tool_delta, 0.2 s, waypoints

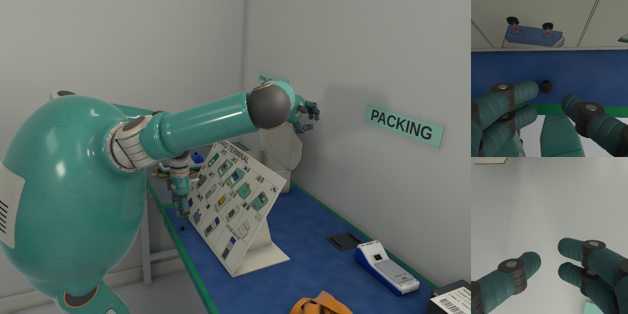R 262 310 1178, 66 49 57, 31 -87 39, 13, tips 0 -16 145, 12 15 146, -12 15 147. L -148 605 1047, 5 100 1, 40 -1 -92, 19, tips 0 19 146, 12 -17 147, -12 -17 147. Base. Camera 659, 1 35 94, 100 -4 0

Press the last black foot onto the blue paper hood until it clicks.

R500500500500500500501t500500500i500501500m500501500 L500500500500500500501t500500500i500500500m500500500 B500500500
